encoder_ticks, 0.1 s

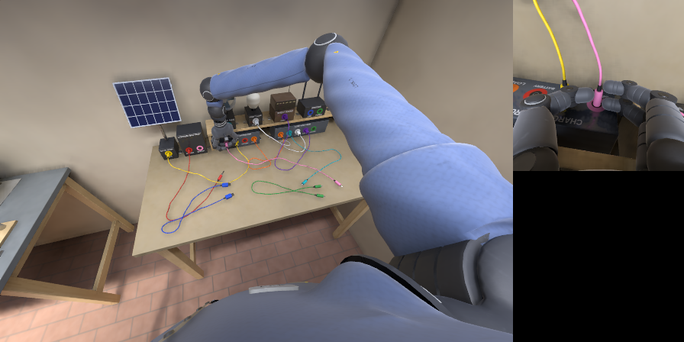R joints 96 16 -114 81 -69 -1 61, 904 -52 893, 16 -7 -98, -7 99 -8, 12, tips 0 -18 158, 15 16 158, -15 17 159. Torso joints 741. Base. Head -15 49. Camera 134 -24 1554, 63 -17 -76, -26 -97 0
3144,2234,756,2968,1263,2034,2739,12,0,-18,158,15,16,158,-15,17,159,741,0,0,2048,1878,2606

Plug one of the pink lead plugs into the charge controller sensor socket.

3144,2235,757,2972,1262,2033,2741,33,0,-29,159,15,27,160,-15,26,160,741,0,0,2048,1879,2606
